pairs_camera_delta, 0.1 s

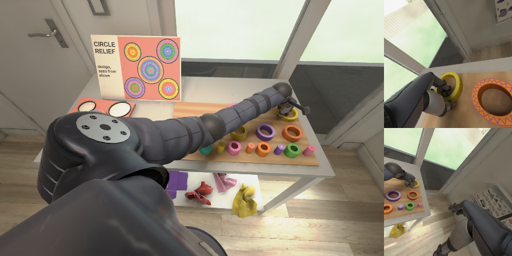R 405 49 294, 0 62 79, 76 -52 40, 96, tips 15 -12 123, 21 106 124, 4 106 125, -13 107 122, -28 104 102. L 419 -58 782, 6 58 81, -79 52 -32, 10, tips 15 -34 125, 24 -58 126, 6 -59 125, -10 -40 66, -21 -39 60. Base. Head 49 52. Camera 609, 0 -62 -79

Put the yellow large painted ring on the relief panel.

R: position x=+0 y=+0 z=+0 | L: position x=+0 y=+0 z=+0 grip=-10 thumb thumb_x=+1 thumb_y=-9 thumb_z=-3 index index_x=-1 index_y=+5 index_z=-2 middle middle_x=+0 middle_y=+2 middle_z=-2 ring ring_x=+0 ring_y=+0 ring_z=+0 little little_x=+0 little_y=-1 little_z=-1 | base forward=+0 left=+0 turn_left=+0.0
